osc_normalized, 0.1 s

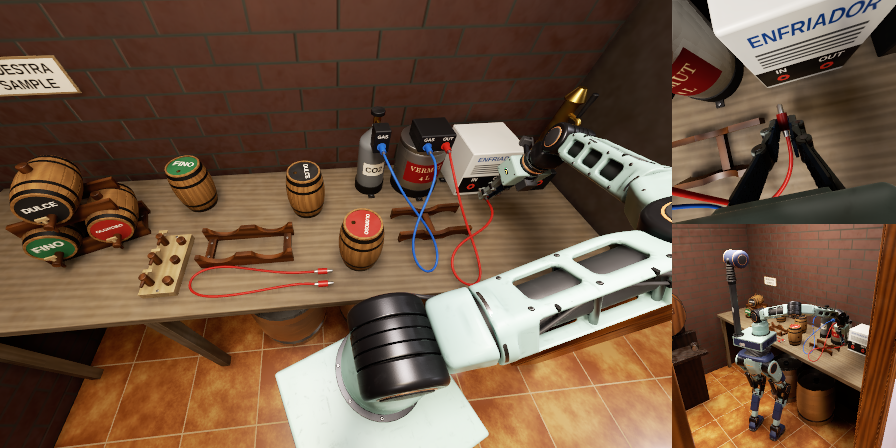R 309 -595 111, 35 -10 -93, -34 -94 -3, 16. Base. Head -26 52. Camera -12 101 700, 56 -27 -78, -44 -90 0

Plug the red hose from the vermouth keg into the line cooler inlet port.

[0.054, -0.046, -0.081, -0.006, -0.002, 0.000, 1.00, 0.000, 0.000, 0.000, 0.000, 0.000]
